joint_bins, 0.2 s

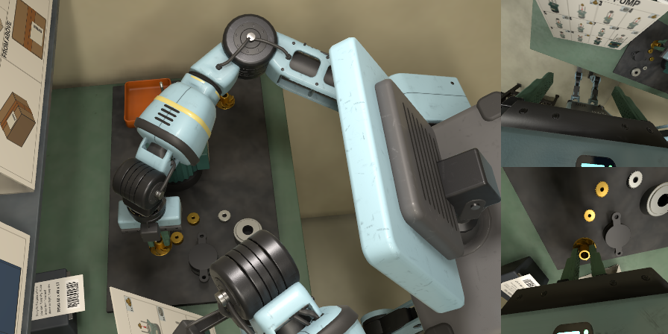R joints -39 143 59 88 -71 74 -37, 569 -243 113, -1 0 -100, -99 16 1, 19. L joints 161 23 -86 78 127 -116 65, 442 121 460, 0 0 -100, 0 -100 0, 110. Torso joints 374. Base. Camera 488 421 1337, -9 -54 -84, -98 22 -4

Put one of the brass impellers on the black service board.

113 132 124 126 119 113 132 21 128 128 128 128 128 128 128 255 128 128 128 128
